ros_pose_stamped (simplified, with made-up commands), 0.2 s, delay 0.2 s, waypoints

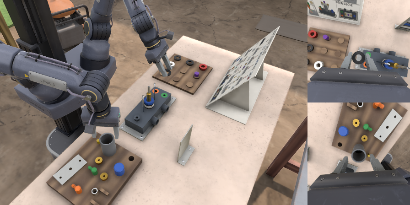R 501 -258 132, 0 -1 -100, -86 -51 0, 66. L 511 132 148, 49 7 -87, 13 -99 -1, 39. Base. Camera 890 -570 806, -36 57 -73, 84 54 1
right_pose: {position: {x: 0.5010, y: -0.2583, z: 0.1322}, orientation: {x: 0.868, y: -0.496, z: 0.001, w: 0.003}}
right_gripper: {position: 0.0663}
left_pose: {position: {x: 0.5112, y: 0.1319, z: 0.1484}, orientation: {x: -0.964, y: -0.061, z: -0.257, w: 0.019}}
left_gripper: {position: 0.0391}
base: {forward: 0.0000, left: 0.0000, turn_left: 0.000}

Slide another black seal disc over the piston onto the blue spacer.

right_pose: {position: {x: 0.5008, y: -0.2589, z: 0.1327}, orientation: {x: 0.869, y: -0.495, z: 0.002, w: 0.003}}
left_pose: {position: {x: 0.5120, y: 0.0370, z: 0.1877}, orientation: {x: -0.966, y: -0.021, z: -0.256, w: 0.007}}
left_gripper: {position: 0.0273}
base: {forward: -0.0003, left: 0.0002, turn_left: 0.000}
